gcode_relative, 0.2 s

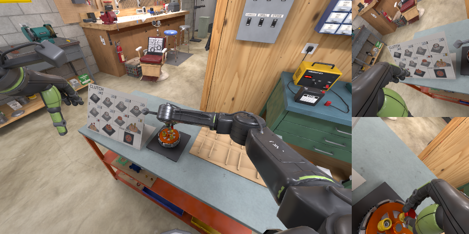R 610 -98 112, 1 1 -100, 89 -45 0, 9, tips 11 37 123, 23 55 124, 7 68 126, -10 41 57, -22 41 51. L 425 195 426, 0 -1 -100, -100 0 0, 96, tips 15 12 123, 21 -106 124, 4 -106 125, -13 -107 122, -28 -104 102. Base. Camera 107 -16 657, 72 -17 -68, -22 -97 0

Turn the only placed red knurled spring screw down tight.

T1 G91 G1 X0.8 Y0.6 Z-0.9 A-0.3 B-0.1 C-8.0 S0.3
T1 M100 (thumb) 1.3 1.0 -0.5
T1 M100 (index) -0.1 1.9 1.7
T1 M100 (middle) -0.2 -1.7 -0.7
T1 M100 (ring) 0.4 1.7 -0.6
